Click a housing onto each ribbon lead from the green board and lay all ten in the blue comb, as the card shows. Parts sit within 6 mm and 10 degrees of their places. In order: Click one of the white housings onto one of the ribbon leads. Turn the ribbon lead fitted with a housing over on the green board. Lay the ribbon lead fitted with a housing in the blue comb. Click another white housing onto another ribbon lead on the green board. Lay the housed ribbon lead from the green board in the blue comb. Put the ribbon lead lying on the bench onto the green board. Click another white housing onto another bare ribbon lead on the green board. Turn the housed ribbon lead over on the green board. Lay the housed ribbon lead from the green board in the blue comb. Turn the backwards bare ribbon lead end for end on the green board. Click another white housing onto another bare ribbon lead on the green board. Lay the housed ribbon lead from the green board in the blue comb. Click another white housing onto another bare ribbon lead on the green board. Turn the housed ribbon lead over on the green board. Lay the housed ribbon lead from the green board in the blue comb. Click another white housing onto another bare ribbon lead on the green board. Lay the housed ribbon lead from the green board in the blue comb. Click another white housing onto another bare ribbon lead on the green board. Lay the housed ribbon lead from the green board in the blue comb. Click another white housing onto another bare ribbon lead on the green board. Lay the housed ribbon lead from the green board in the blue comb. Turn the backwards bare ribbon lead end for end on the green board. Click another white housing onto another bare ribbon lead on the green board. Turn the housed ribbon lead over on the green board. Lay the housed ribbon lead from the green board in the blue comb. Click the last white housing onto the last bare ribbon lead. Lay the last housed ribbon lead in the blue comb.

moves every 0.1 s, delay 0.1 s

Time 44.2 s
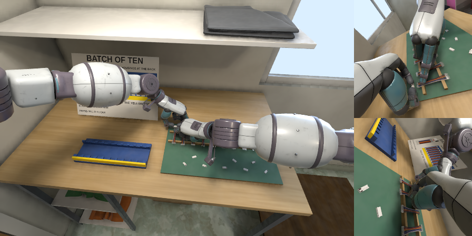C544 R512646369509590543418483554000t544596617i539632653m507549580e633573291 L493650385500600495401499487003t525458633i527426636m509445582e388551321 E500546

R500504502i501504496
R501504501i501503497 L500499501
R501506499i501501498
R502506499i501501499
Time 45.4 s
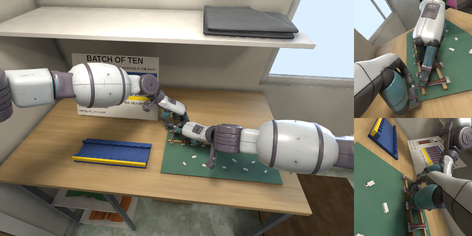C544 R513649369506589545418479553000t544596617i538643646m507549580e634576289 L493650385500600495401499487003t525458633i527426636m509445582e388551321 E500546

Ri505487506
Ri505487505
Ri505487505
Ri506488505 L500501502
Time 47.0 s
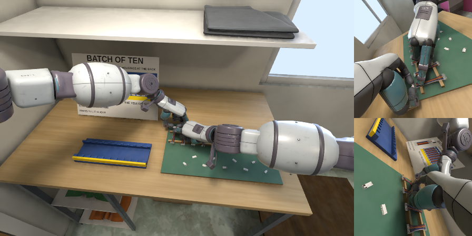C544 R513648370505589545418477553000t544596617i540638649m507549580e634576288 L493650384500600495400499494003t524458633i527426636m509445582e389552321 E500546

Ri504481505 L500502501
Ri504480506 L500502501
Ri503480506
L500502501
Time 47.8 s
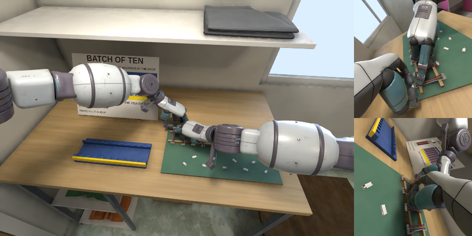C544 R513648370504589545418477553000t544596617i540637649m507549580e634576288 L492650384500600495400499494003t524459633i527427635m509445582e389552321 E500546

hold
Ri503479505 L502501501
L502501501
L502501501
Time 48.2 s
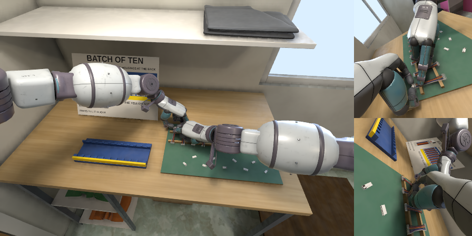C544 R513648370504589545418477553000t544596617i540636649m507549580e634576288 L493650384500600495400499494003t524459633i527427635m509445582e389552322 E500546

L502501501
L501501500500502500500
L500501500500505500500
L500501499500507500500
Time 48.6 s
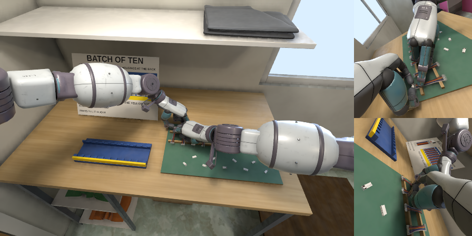C544 R513648370504589545418477553000t544596617i540636649m507549580e634576288 L493650383499600495400499497003t524459633i527427635m509445582e389553322 E500546

Ri502479505 L500501500500507500500
L500501500499505500500
Lt500497499
hold
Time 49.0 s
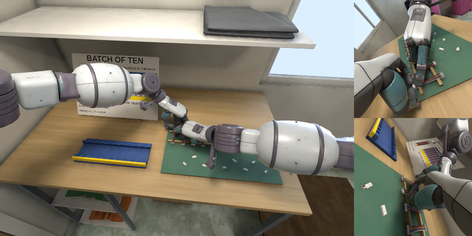C544 R512648370504589545418477553000t544596617i540636649m507549580e634576288 L493650383499600495400500504003t524459633i527427635m509445582e391554322 E500546

hold
hold
hold
Ri502480506 L500502502
hold
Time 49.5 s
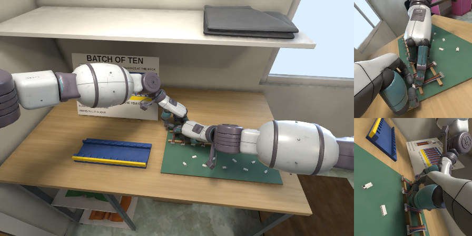C544 R512648370504589545418477553000t544596617i540636650m507549580e634576288 L493650383499600495400499504003t524459633i527427635m509445582e391554322 E500546

hold
Ri502480505 L500502501
hold
Ri502481505
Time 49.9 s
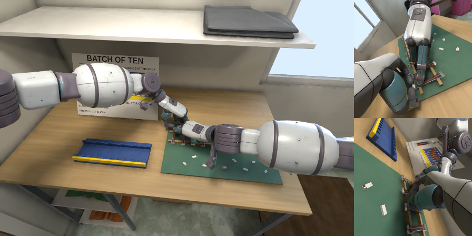C544 R512648370504589545418477553000t544596617i540636650m507549580e634576288 L493650383499600495400500504003t524459633i527427635m509445582e391554322 E500546

Lt500499500i500501500
Lt500501500i500499500
hold
Lt500502500
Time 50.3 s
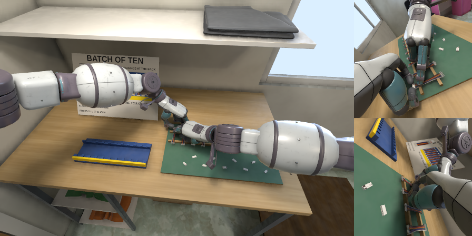C544 R512648370504589545418477553000t544596617i540636650m507549580e634576288 L493650383499600495400499504003t524459633i527426635m509445582e391554322 E500546

Li500498500
Lt500503500i499497500
Lt500503500i499496500
Ri501482504 Lm500500502
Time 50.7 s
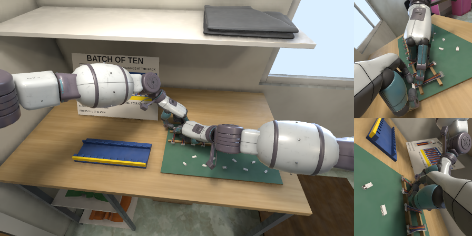C544 R512648370504589546418477553000t544596617i540636650m507549580e634576288 L493650383499600495400499504008t524462633i526423635m509445582e391554322 E500546

Lm500501506
Lm500500507
Lm500500507
R503512501i502482505 L500501502m500500505
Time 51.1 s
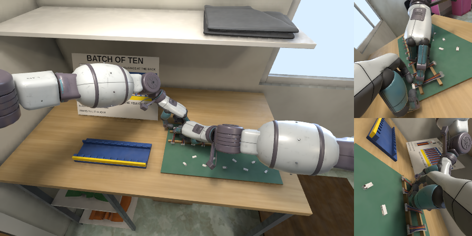C544 R512648369504589545418477553000t544596617i540636649m507549580e634576288 L493650383499600495400499504010t524463633i526421635m509445589e391554322 E500546

L500502505498496499500
L501503508496491497500m500500502
L500504510494488495500m500500501e498506498
L500504510494488495500
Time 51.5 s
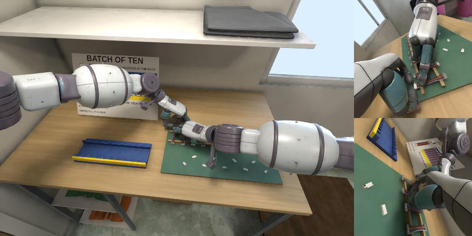C544 R512648370504589545418477553000t544596617i540636649m507549580e634576288 L494651385504599490400503494010t524463633i526421635m509445592e390556322 E500546

L500503507496492497500
hold
hold
Ri502482506
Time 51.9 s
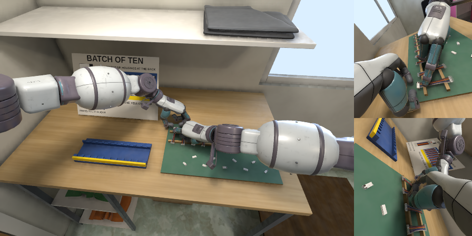C544 R512648370504589545418477552000t544596617i540636649m507549580e634576288 L494651387507599487401505486010t524463633i526421635m509445593e390557321 E500546

Lt500499500
L500503501t500495500i500504500
R503513501 L500504501500500499500
R503514501i502484505 L500504501i500504500
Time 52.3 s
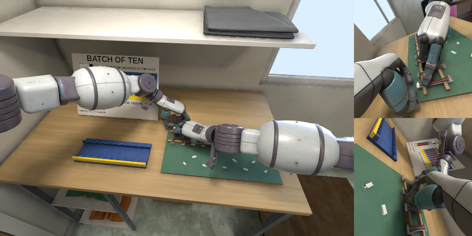C544 R512648370504589546418477552000t544596617i540636650m507549580e634576288 L494652386508599487401506486004t524460633i526424635m509445593e390558321 E500546

Ri502484504 L500504502t500497500i500504500
R503515501i502483504 L500504501i500504500
L500505501t500497500i500504500
Lt500497500i500504500
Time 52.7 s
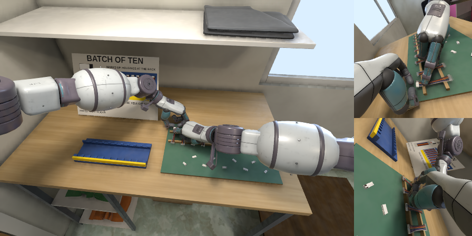C544 R512648369504589546418476552000t544596617i540637649m507549580e634577288 L494653386508599487401506486000t524457633i527429635m509445593e390559321 E500546

R503515502 L500503500t500496500i500504500
R503515503 L500502497t500496500i500504500
R503515505 L500503495t500496500i500504500
R503515506 L500503496t500496500
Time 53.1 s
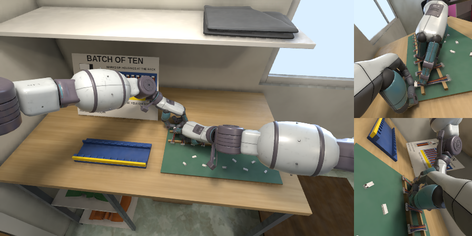C544 R512648370503589546418476552000t544596617i540636649m507549580e634577288 L493653385508599488401506486000t524452633i528433635m509445593e389559321 E500546

R503515506 L500503497t501499500i500500501
R504515506 L501503498t502498499i501503499m500500499
L501503498t502495497i501506497m500500496
Lt502493496i501508496
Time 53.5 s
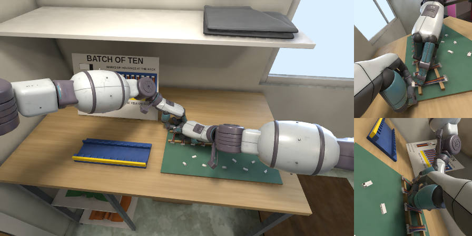C544 R512648371502589546417475551000t544596617i542635650m507549580e635576288 L493654384508599487401506487000t523451633i528435635m509445591e388559320 E500546

Lm500500496
Lt502493497m500500496
Lm500500496
Ri500484505
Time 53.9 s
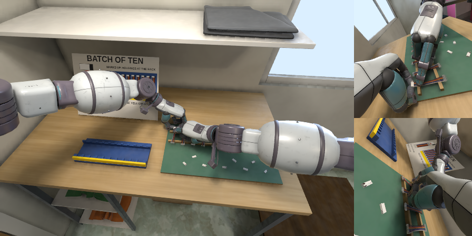C544 R512648371502589546417475551000t544596617i542635650m507549580e635576288 L493654384508599488401506487000t523451633i528436635m509445586e388559320 E500546

R503516502i499484505 L501501505t502497498i500501498m500501500
R502516499i499485505 L501500508t502505500i499493500m500500503
R502515499 L501498510t501511502i498486500m500498505
Ri501483505 L500497509499501500500t500512502i498487501m500498505e506497504
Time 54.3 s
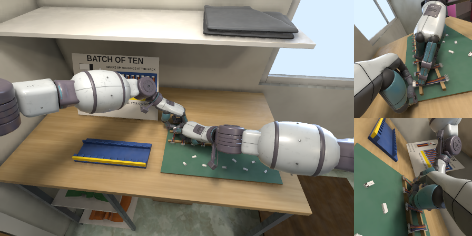C544 R512649369503589546418476551000t544596617i539637649m507549580e635577288 L494653385508599487401506486000t524455633i527429635m509445588e389559321 E500546

L499499506490507500500t500508500m500500503e523501511
L499502504479513501500m500502503e545511517
Ri502482505 L501504502475515501500e557519518
L501504497483510501500e537514510
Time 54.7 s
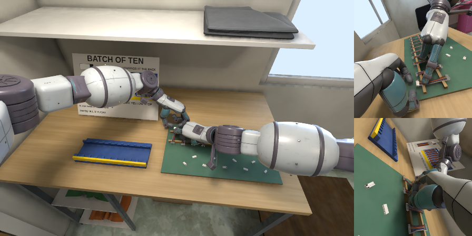C544 R512648369503589546418476552000t544596617i539637650m507549580e635577288 L493652386505594465400505499009t524463633i526421636m509446592e404563326 E500546

Ri503482505 L500501494e511503503
L498500492
Ri502481505 L498501494
hold
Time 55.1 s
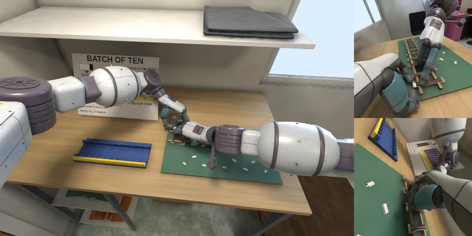C544 R513648370503589546418476552000t544596617i539637650m507549580e635577288 L493652382503592460400504503009t524463633i526421636m509446592e405563326 E500546

hold
hold
L500502501
Ri503481505
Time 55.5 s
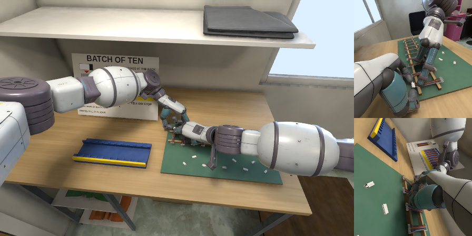C544 R512648369503589546418476552000t544596617i540637649m507549580e634577288 L493652382503592460400504503009t524463633i526421636m509446592e405563326 E500546

hold
hold
Ri503481505 L500502502498502500500t500498500i500501500
L500502501497502500500t500494500i501505500
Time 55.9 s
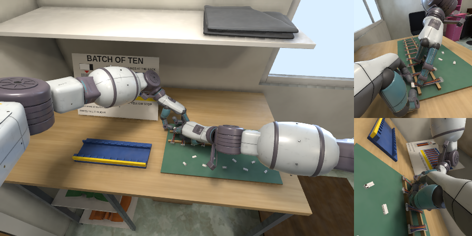C544 R512648370503589546418476552000t544596617i540637649m507549580e635577288 L493652382502591459400504503009t524463633i526421636m509446592e405564326 E500546

L501502501t500494500
L501501501499501500500i501506500
Lt500501500i500501499
Lt500499499i500503498m500500499
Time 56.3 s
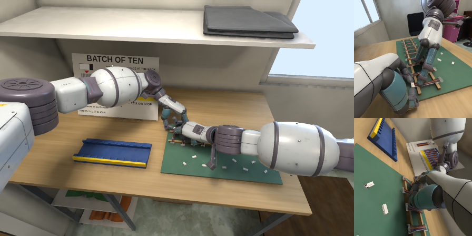C544 R512648369503589546418476552000t544596617i540636649m507549580e635577288 L493652382502590457400504505004t524459634i527425636m509446592e407564327 E500546

Ri503480505 L500502502t501497497i501505496m500501496
Lt501496497i501505497
L500502503t501495498i501506498m500500496
Lm500500496
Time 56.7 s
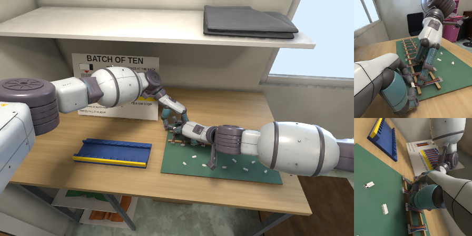C544 R512648370503589546418476552000t544596617i540636649m507549580e635577288 L493652382502590457400504505002t524458632i527426635m509447588e407564327 E500546

L500501503t501496499i501504499m500500496
Ri502480505 Lt500499500i500501500m500500496
Lm500500497
Lm500499498
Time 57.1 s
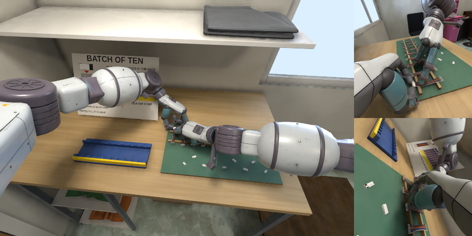C544 R512648369503589546418476552000t544596617i540636649m507549580e635577288 L493652382502590457400504505000t524457633i527427635m509446583e408565327 E500546

hold
Lm500500501
Lt501500500i500500499
Lt500501500i500499500
Li500499500
Lt500502500i500499500
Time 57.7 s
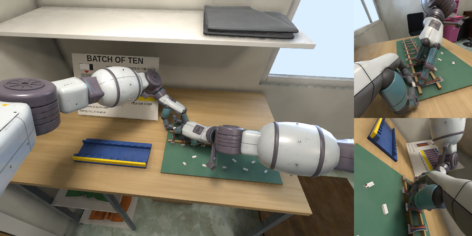C544 R512648369503589546418476552000t544596617i540636649m507549580e635577288 L493652382502590457400504505002t524458633i527425636m509446584e408564327 E500546

Lt500504500i500497500
Ri502480506 Lt500505500i499496499
Lt500503500i499496499
Lt500501500m500500502
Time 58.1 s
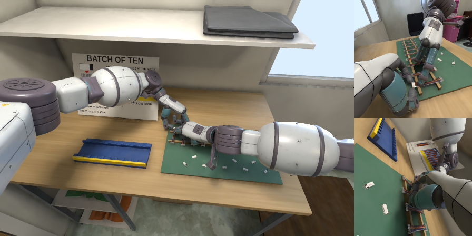C544 R512648370503589546418476552000t544596617i540636650m507549580e635577288 L493652382502590457400504505009t524463633i526421635m509446584e408564327 E500546

Ri501480505 Li500499500m500500505
R501512503 Lm500500507
R500509504 Lm500500506
R499505505e490490517 L500501501
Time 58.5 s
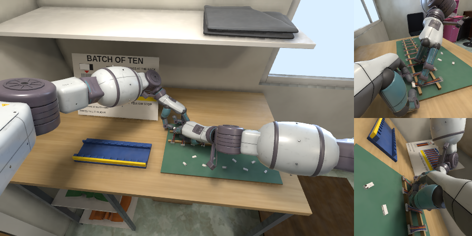C544 R512648370503589546418476552000t544596617i540634650m507549580e634577288 L493652382502590457400504505009t524463633i526420635m509446591e408564327 E500546

R498501506 L500499500m499499502
R496496507i501485504
R495492506
R497487505i500492502
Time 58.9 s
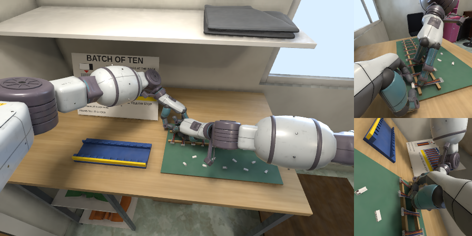C544 R510645371506590544417480553000t544596617i543623654m507549580e632573292 L493651381502590457400504505009t524463633i526420635m508446592e407564326 E500546

R500482502i500497500
R507481500i498507499
R515484497i498513497
R532484495499501500500i498514496e523479482 L500501499
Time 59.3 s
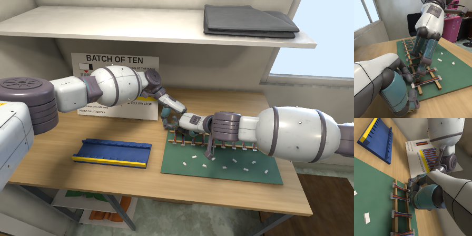C544 R513638371509590543417482553000t544596617i541626653m507549580e634568292 L493651381502590457400504505009t524463633i526420635m508446592e407564326 E500546

R544483494i499510496e531475472
R534489495e523482478
R514497497
hold
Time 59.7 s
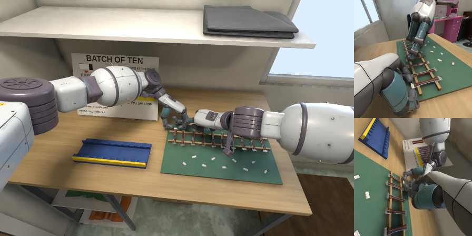C544 R525633369509590543418482554000t544596617i540636649m507549580e642561284 L493651381502590457400504505009t524463633i526420635m508446592e406564326 E500546

hold
hold
hold
R502500499 L501500498
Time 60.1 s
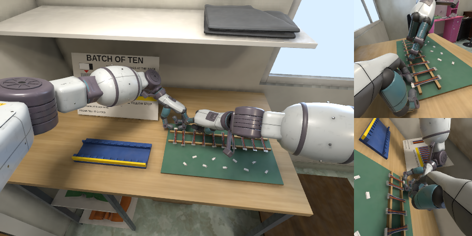C544 R525633369509590543418483554000t544596617i540636649m507549580e643561284 L493652381502590457400504505009t524463633i526420635m508446592e407564326 E500546

R502501499 L501500498
hold
L500500499
hold
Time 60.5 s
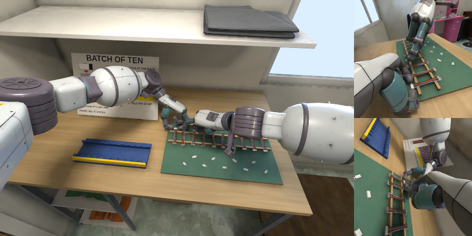C544 R525633369509590543418483554000t544596617i540636649m507549580e643561284 L493651381502590457400504505009t524463633i526420635m508446592e406564326 E500546

hold
L500497500503499500500
L500492500506499499500
L499484503511498499500e478481496
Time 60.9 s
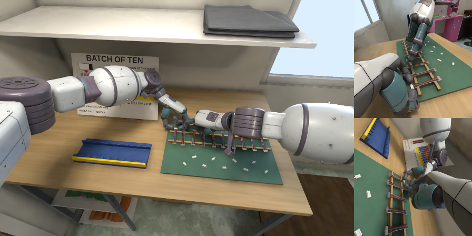C544 R525633369509590542418483554000t544596617i540636649m507549580e643561284 L493650381502592461400504504009t524463633i526420635m508446592e403562325 E500546

R499499500 L498481507515497499500e473478494
R498495500 L498487512518496498500e475483494
R495493500500499500500 L498502513517497498500e480494492
R484496504500498500500 L499508510513498498500
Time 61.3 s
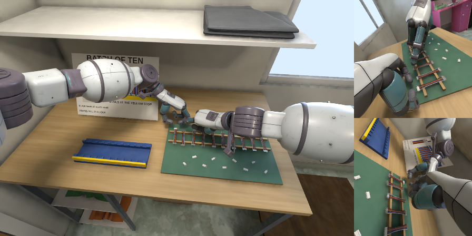C544 R524632369509590543418482554000t544596617i540636649m507549580e643561285 L493646386505598483400505501009t524463633i526420635m508446592e394556323 E500546

R475503506500498500500 L500509504509498499500
R476508505499498500500 L500507501505499499500
R484507504
R493504502 L500500500
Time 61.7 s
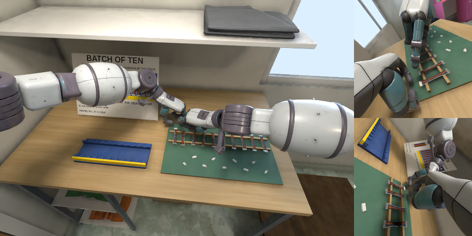C544 R516633371508590542416483552000t544596617i540636649m507549580e637563290 L493649388506599491400506500009t524463633i526420635m508446592e392556321 E500546

hold
hold
hold
hold
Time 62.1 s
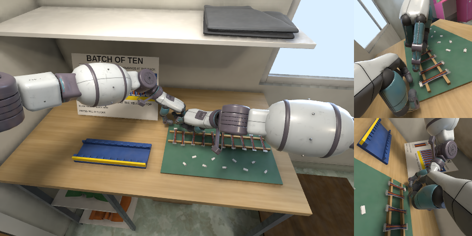C544 R515634371508590542416483552000t544596617i540636649m507549580e636564291 L493649388506599491400507500009t524463633i526420635m508446592e391557321 E500546

hold
L499500500
R499500500 L499500501
hold
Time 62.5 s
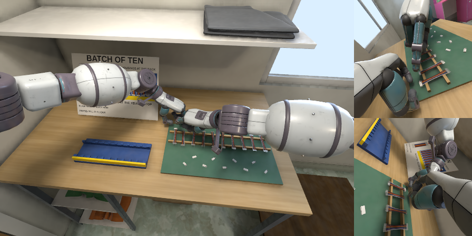C544 R515634371507590542416483552000t544596617i540636649m507549580e636564291 L493649388506599491400507500009t524463633i526420635m508446592e391557321 E500546

hold
hold
R498512498501500500500
R496522497 L500500500
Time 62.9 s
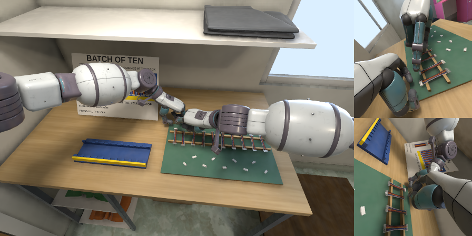C544 R515635371507590543416482552000t544596617i540636649m507549580e636565291 L493649388507599491400507500009t524463633i526420635m508446592e391557321 E500546

R496527496e495515500 L500501501
R497521499 L500501502
R498516499
R499511499
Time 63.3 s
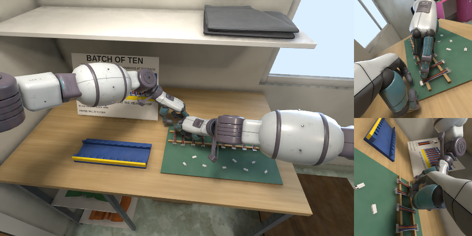C544 R513644370508590543416482552000t544596617i540636649m507549580e634570291 L493649388506599491400507500009t524463633i526420635m508446592e391557321 E500546

R500507500 L500500500
R500505500
R500503502
hold
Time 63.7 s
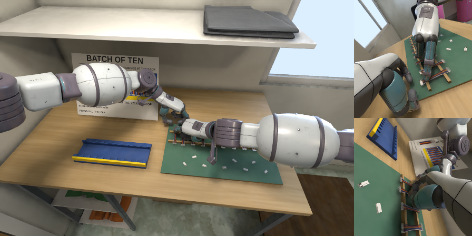C544 R513646370507590543416482552000t544596617i540636649m507549580e634572291 L492649389506599491400507500009t524463633i526420635m508446592e392557322 E500546

R501503502
R501505501
R501506500i501499501
R501508500
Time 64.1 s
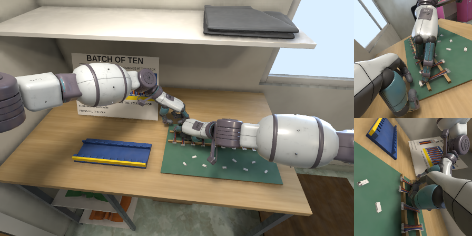C544 R513647371507590543416481551000t544596617i539638649m507549580e634573291 L492649389506599491400507500009t524463633i526420635m508446592e392557322 E500546

R501509500
R501511500
R501512500i503496502 L500501501
R501512501499500497500i503494502
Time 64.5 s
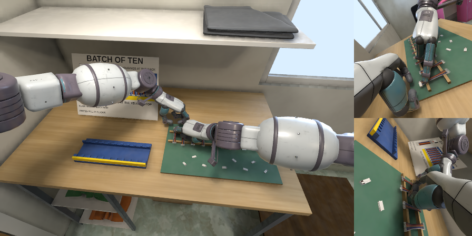C544 R514648371505589544417479551000t544596617i538640648m507549580e634574289 L492649389506599491400507500009t524463633i526420635m508446592e392557322 E500546

R500512501i504493503
R500511501i504492503
Ri505491504
Ri505490504
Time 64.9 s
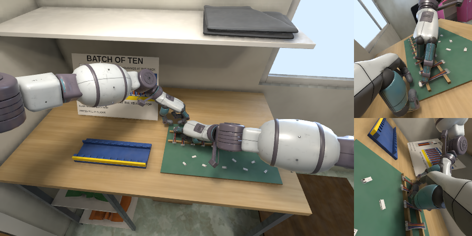C544 R514649371503589546417477550000t544596617i538640648m507549580e635575288 L492649389506599491400507500009t524463633i526420635m508446592e392557322 E500546

hold
Ri506489504
Ri506488504 L500501502
Ri506487504 L500501503
Ri506488504
Ri505488504
